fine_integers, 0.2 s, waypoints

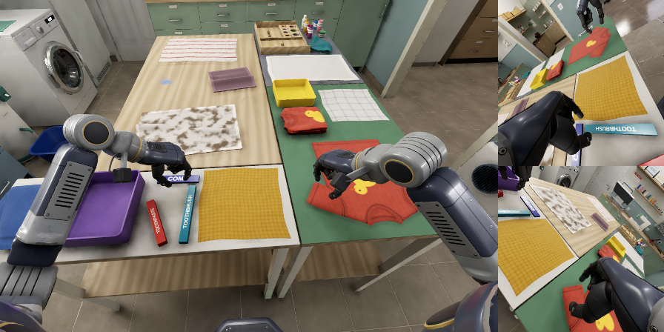R 431 -214 152, 0 0 -100, 93 36 0, 28, tips 15 17 124, 15 76 125, 7 44 74, -10 40 66, -22 39 59. L 485 171 131, 0 0 -100, -44 90 0, 17, tips 15 -24 124, 15 -70 125, 6 -43 74, -10 -40 66, -21 -39 59. Base. Camera 111 -4 620, 65 -3 -76, -5 -100 0
43099,-21402,15248,-17777,-25874,33,2770,1502,1735,12400,1534,7626,12512,667,4383,7426,-1001,4016,6568,-2160,3889,5938,48498,17137,13096,-7028,30594,40,1741,1539,-2399,12381,1546,-6956,12465,618,-4325,7395,-1009,-4042,6584,-2106,-3875,5939,0,0,0

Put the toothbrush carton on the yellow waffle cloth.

42409,-21988,14584,-17082,-26331,60,2749,1515,1726,12396,1501,7660,12500,668,4385,7387,-1003,4020,6547,-2133,3892,5933,47584,16924,12004,-4616,31061,41,2012,1538,-2242,12399,1546,-7155,12480,609,-4384,7433,-1018,-4075,6573,-2142,-3869,6006,2,-1,0
